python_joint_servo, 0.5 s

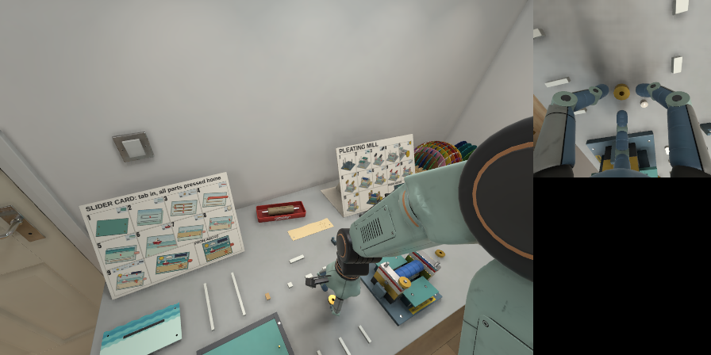R joints 4 10 136 2 24 20, 303 -21 38, 1 0 -100, 90 -43 1, 46, tips 0 -30 147, 27 15 146, -27 15 146. Torso joints 227. Base. Camera 61 202 669, 79 -8 -60, -10 -100 0
arm.servo_j([0.065, 0.173, 2.379, 0.028, 0.413, 0.354])
arm.gripper.move(0.046)
arm.move_thumb(0.000, -0.030, 0.147)
arm.move_index(0.027, 0.015, 0.146)
arm.move_middle(-0.027, 0.015, 0.146)
torso.move(0.227)
base.move(0.000, 0.000, 0.000)

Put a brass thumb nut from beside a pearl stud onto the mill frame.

arm.servo_j([0.067, 0.237, 2.387, 0.037, 0.343, 0.162])
arm.gripper.move(0.009)
arm.move_thumb(0.000, -0.016, 0.146)
arm.move_index(0.014, 0.008, 0.146)
arm.move_middle(-0.013, 0.008, 0.146)
